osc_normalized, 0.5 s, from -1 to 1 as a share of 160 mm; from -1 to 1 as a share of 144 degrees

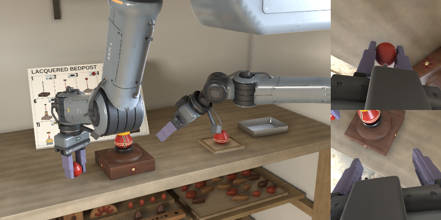R 438 8 140, 57 41 -71, 59 -81 0, 94. L 512 286 36, 0 0 -100, 49 -87 0, 36. Base. Camera -583 509 566, 86 -41 -30, -43 -90 -2

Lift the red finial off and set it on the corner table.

[0.000, 0.000, 0.000, 0.000, 0.000, 0.000, -1.00, -0.001, -0.002, -0.091, 0.000, 0.000, 0.000, 1.00, 0.000, 0.000, 0.000]
